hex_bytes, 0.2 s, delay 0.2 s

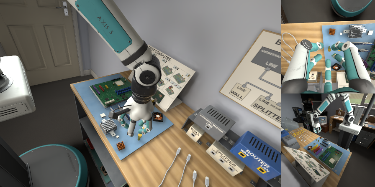R 47 420 313, 0 100 0, 30 0 95, 45, tips 0 -34 147, 27 -9 146, 17 23 146, -17 23 146, -27 -9 146. Base. Camera 581, 11 62 77, 99 -17 0

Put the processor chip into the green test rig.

7DD8D88998077F8926BCB80080C8027F47FF7F780080080080080080080C8067F7800800800
